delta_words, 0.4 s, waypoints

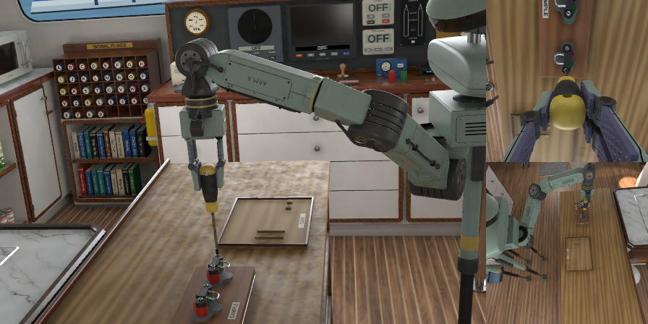R -100 440 1236, 1 100 -1, -99 1 11, 31. Base. Camera 685, -2 31 95, 100 7 0

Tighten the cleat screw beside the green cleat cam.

R right 2 down 4 away 2 cw 49 close 31 B500500500
